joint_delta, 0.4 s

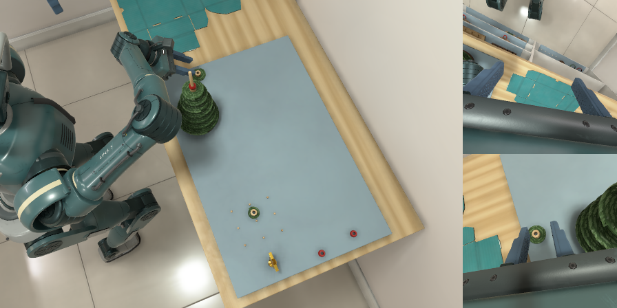R joints 118 5 -114 99 -108 86 118, 519 -21 100, 67 -29 -68, -40 -92 0, 34. L joints 160 45 -110 102 -36 111 -121, 287 209 345, 0 0 -100, 0 100 0, 110. Torso joints 259. Base. Camera 259 -613 1116, 19 27 -94, 82 -58 0

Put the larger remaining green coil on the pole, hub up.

R454455450441443467522500 L500500500501500499500500 B500500500
